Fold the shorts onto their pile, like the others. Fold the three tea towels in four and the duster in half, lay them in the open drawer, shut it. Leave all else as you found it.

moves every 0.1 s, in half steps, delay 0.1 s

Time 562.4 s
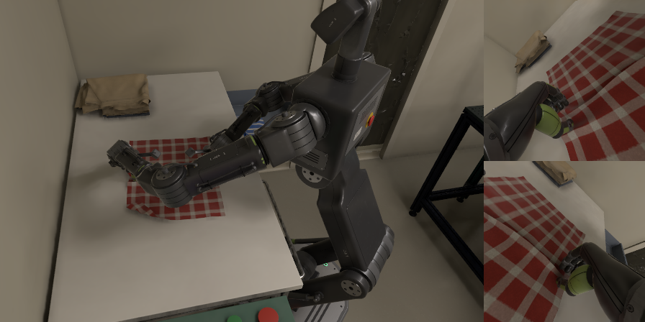C541 R485733505500600501473499596016t515532624i521563625m504563625r487563622l472565610e537674541 L420733494499600502515502401028t514474624i521431625m504432625r487432622l472431610e469663414

Rt500499501i500498500m500498500r500498500l500498500 L504504499t502479494i500510497m500505498
Rt500504499i500497499m500498499r500494500l500494500 Lt501486495i500508498m500504499r500502500l500502500
Rt501511497i500494498m500496499l500494500 L505502497
R502500500t502514496i499493498m500496499r500495500l500495500 Lm500502500r500502500l500502500
Rt501510497i500496499 L504504499t502493497
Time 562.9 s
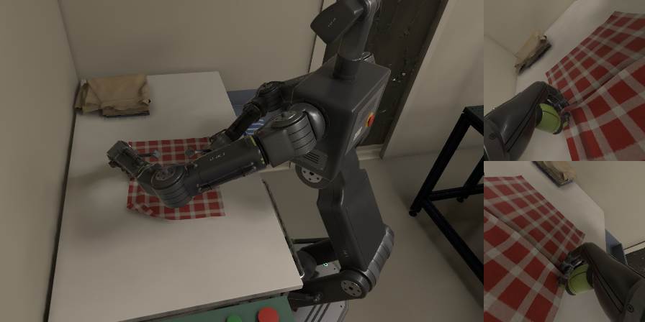C541 R485733505500600500472499596010t515535624i521559625m504560625r487558622l472560610e537674541 L420733493500600503515503401007t515460621i521437624m504437623r487438622l472436610e469663414

R502500500t500504499 Lt502495499i499507499r500502500l500501500
R502502500t499500500i500499500m500499500r500498500l500498500 Lt501497500i499505499m500500501l500501500
Rt499498501i500500501 Lt501499501i499504500
R502502500t499497501 L503506496t501500501i500503500r500501500l500502500
Rt499497501 L503506496t501501500i500502500r500502500
Rr500499500l500499500 Ll500502500
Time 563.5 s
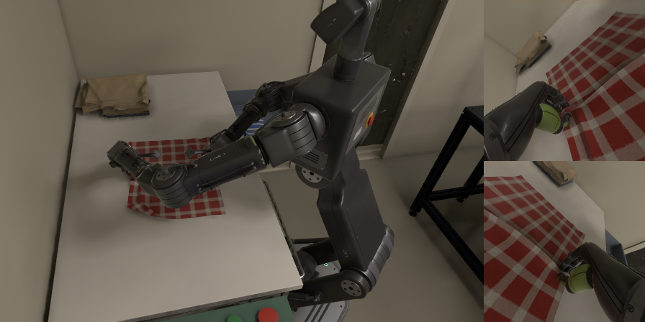C541 R485733505500600501472499596002t516540623i521557625m504558624r487554622l472556610e537674540 L420733494500600503515503401009t515463623i521438625m504438624r487440622l472438610e469663414

Ri500501500 Lt501497499i500503499m500501500
Rt499497502m500500501r500504500l500504500 L505506497t501494499i500504499
Rt499500500i500499500r500499500l500499500 Lt501487496i500507498m500503499
Rt500505498i500497499m500499500 Lt502483494i499510497m500504499
Rt500509497i500494498m500498499 L505506497t502483493l500501500
Rt500507498i500495499 Li499511497r500501500
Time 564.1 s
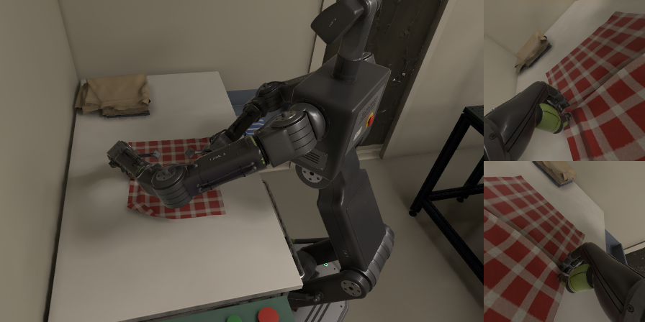C541 R485733505500600501472499596003t516539623i521556625m504557625r487554622l472556610e537674540 L420733494499600503515503401007t515461623i521438624m504440624r487442622l472440610e469663414

Rt501512496i499493498m500497499
Rt501517493i499490496m500495498r500499500 L505506497
Ri499489496l500499500 Lm500502499l500501500
Rt501518493 L507506497
R502502500
Rr500499500l501499500
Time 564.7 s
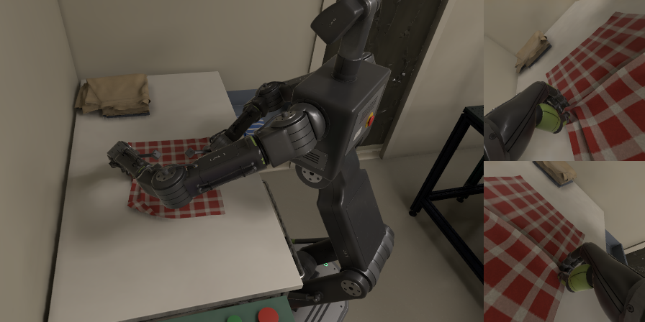C541 R485733505499600501472499596000t516542623i521556625m504556624r487552622l472554610e537674540 L420733493499600503515503401004t513459621i521438625m504442623r487443622l472441610e469663414

Rt501518492i500488495m501495498
Lt504486495
Lr500501500
hold
Li499513497m500502500
Lt505487495l500501500
Lm501505499r500501500
